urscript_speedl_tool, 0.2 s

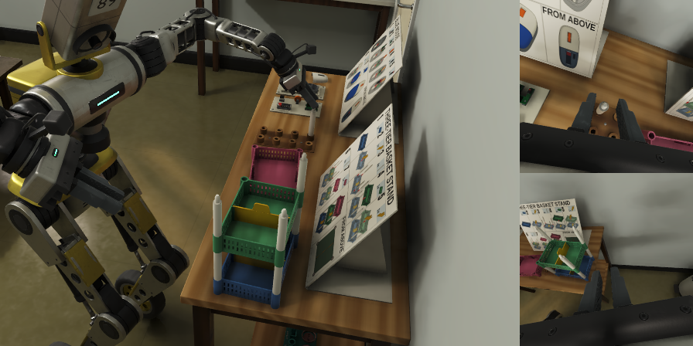R -193 513 599, 76 64 8, 10 0 -100, 15. L 195 777 1394, 64 77 -6, -8 0 -100, 32. Base. Camera 920, 3 60 80, 100 -4 0

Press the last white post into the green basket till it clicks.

speedl(in_tool([0.000, 0.000, 0.000, 0.00, 0.00, 0.00]), a=5) # right
rq_move(221) # right
speedl(in_tool([-0.008, 0.000, 0.034, 0.00, 0.00, 0.00]), a=5) # left
rq_move(181) # left
set_base([0.000, 0.000, 0.00])
